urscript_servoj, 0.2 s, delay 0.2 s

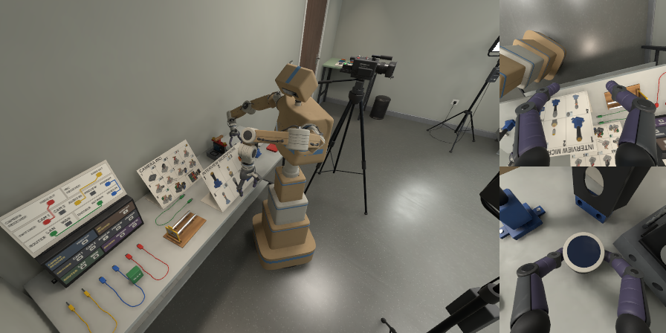R joints 60 43 -119 23 -53 75 78, 333 -429 900, -4 70 -71, 100 6 0, 46, tips 0 -31 145, 0 32 146. L joints 135 43 -133 93 -80 30 -15, 398 395 1197, 0 0 -100, 83 55 0, 73, tips 0 45 146, 0 -45 147. Torso joints 651. Base. Camera 558 1231 2033, -15 -76 -63, -98 20 0
servoj([1.0452, 0.7452, -2.0685, 0.3987, -0.9318, 1.3168, 1.3617]) # right
rq_move(162) # right
set_thumb([0.000, -0.031, 0.145]) # right
set_index([0.000, 0.032, 0.146]) # right
servoj([2.3586, 0.7503, -2.3161, 1.6291, -1.3892, 0.5306, -0.2670]) # left
rq_move(106) # left
set_thumb([0.000, 0.045, 0.146]) # left
set_index([0.000, -0.045, 0.147]) # left
set_torso([0.651])
set_base([0.000, 0.000, 0.0000])

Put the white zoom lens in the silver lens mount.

servoj([1.0193, 0.9042, -1.5717, 0.5602, -1.2930, 0.8952, 0.8421]) # right
rq_move(192) # right
set_thumb([0.000, 0.004, 0.130]) # right
set_index([0.000, -0.018, 0.121]) # right
servoj([2.3599, 0.7518, -2.3156, 1.6317, -1.3897, 0.5301, -0.2658]) # left
set_base([0.000, 0.000, -0.0001])
